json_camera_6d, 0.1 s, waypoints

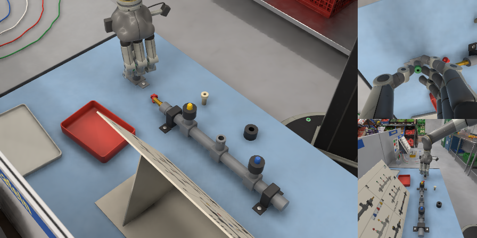R -114 -142 1193, 1 71 71, 41 64 -65, 14, tips 0 -19 175, 30 15 178, 0 19 178, -30 16 178. Camera 865, 3 -65 -76
{"arm": {"position": [-0.114, -0.142, 1.193], "rotation": [0.913, -0.292, 0.285, 0.408, 0.644, -0.647], "gripper": 0.014, "thumb": [0.000, -0.019, 0.175], "index": [0.030, 0.015, 0.178], "middle": [0.000, 0.019, 0.178], "ring": [-0.030, 0.016, 0.178]}}

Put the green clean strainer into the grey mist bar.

{"arm": {"position": [-0.114, -0.142, 1.193], "rotation": [0.913, -0.295, 0.281, 0.407, 0.642, -0.649], "gripper": 0.000, "thumb": [0.000, -0.014, 0.174], "index": [0.030, 0.014, 0.177], "middle": [0.000, 0.015, 0.177], "ring": [-0.030, 0.014, 0.177]}}
